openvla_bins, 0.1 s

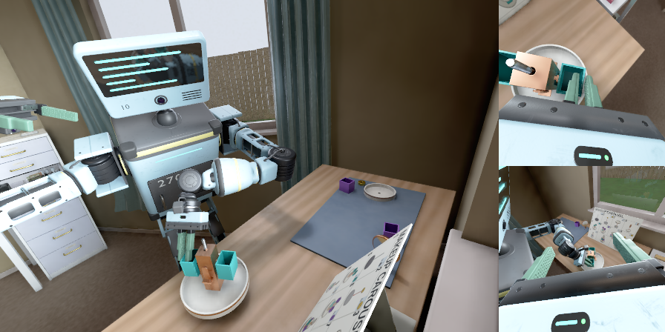R -419 -97 470, 98 18 9, 2 34 -94, 110. L -179 251 621, -2 98 -20, -96 4 26, 12. Base. Camera 589, -14 -90 -40

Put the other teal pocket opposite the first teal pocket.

128 128 128 128 128 128 255 128 128 128 128 128 128 42 128 128 128
